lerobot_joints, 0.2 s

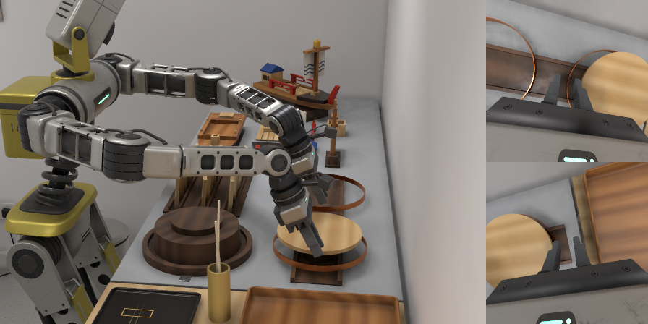R joints 93 39 -102 67 -97 59 -149, 650 -277 93, 45 1 -89, 2 -100 0, 25. L joints 88 -5 -93 43 70 -69 53, 647 -18 92, 45 1 -89, 1 -100 0, 25. Torso joints 433. Base. Camera 705 -1605 811, -14 92 -37, 99 15 -1
{"right_j1.pos": 93.4, "right_j2.pos": 38.5, "right_j3.pos": -101.8, "right_j4.pos": 66.8, "right_j5.pos": -97.3, "right_j6.pos": 58.8, "right_j7.pos": -148.7, "right_grip.pos": 23, "left_j1.pos": 88.2, "left_j2.pos": -4.6, "left_j3.pos": -93.4, "left_j4.pos": 42.8, "left_j5.pos": 70.4, "left_j6.pos": -69.4, "left_j7.pos": 52.7, "left_grip.pos": 23, "t1.pos": 432.8, "forward.pos": 0.0, "left.pos": 0.0, "turn_left.pos": 0.0}

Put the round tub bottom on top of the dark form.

{"right_j1.pos": 94.9, "right_j2.pos": 38.7, "right_j3.pos": -103.8, "right_j4.pos": 67.2, "right_j5.pos": -96.1, "right_j6.pos": 57.8, "right_j7.pos": -148.6, "right_grip.pos": 23, "left_j1.pos": 88.7, "left_j2.pos": -4.6, "left_j3.pos": -93.2, "left_j4.pos": 42.7, "left_j5.pos": 70.6, "left_j6.pos": -69.8, "left_j7.pos": 52.5, "left_grip.pos": 23, "t1.pos": 427.0, "forward.pos": -0.1, "left.pos": 0.0, "turn_left.pos": 0.0}
